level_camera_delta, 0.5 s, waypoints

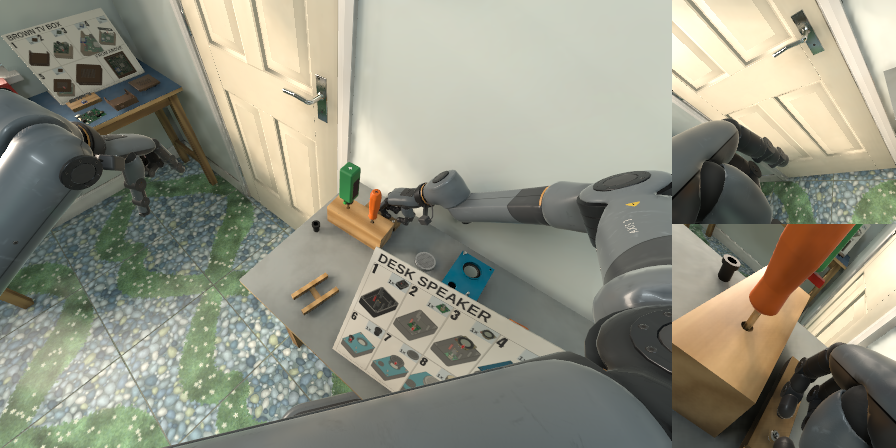R 177 703 524, 0 100 0, -78 0 63, 6, tips 17 30 107, 25 62 109, 6 44 75, -13 40 66. L -332 399 377, 0 100 -1, -15 -1 -99, 68, tips 17 12 122, 29 -101 125, 6 -44 75, -13 -40 66. Base. Head -11 54. Camera 733, 0 81 58, 100 0 0

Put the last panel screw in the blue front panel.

R501509500500500500499t500501500i500499500m500500500r500500500 L500500500500500500501t500500500i500496498m500500500r500499499 B500500500 E500500
